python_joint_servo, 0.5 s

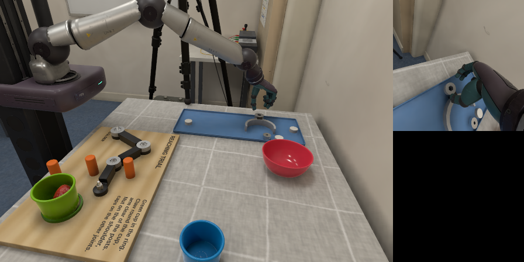R joints -13 72 4 43 16 30 -31, 777 240 74, 0 0 -100, 84 54 0, 46, tips 15 16 124, 24 77 125, 6 78 125, -10 40 66, -22 39 59. Torso joints 645. Base. Camera 664 -700 498, -14 84 -52, 98 17 1
arm.servo_j([-0.225, 1.261, 0.078, 0.758, 0.278, 0.523, -0.546])
arm.gripper.move(0.046)
arm.move_thumb(0.015, 0.016, 0.124)
arm.move_index(0.024, 0.077, 0.125)
arm.move_middle(0.006, 0.078, 0.125)
arm.move_ring(-0.010, 0.040, 0.066)
arm.move_little(-0.022, 0.039, 0.059)
torso.move(0.645)
base.move(0.000, 0.000, 0.000)

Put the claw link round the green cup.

arm.servo_j([-0.219, 1.325, 0.094, 0.735, 0.278, 0.484, -0.567])
arm.gripper.move(0.047)
arm.move_index(0.024, 0.078, 0.125)
arm.move_little(-0.021, 0.040, 0.059)
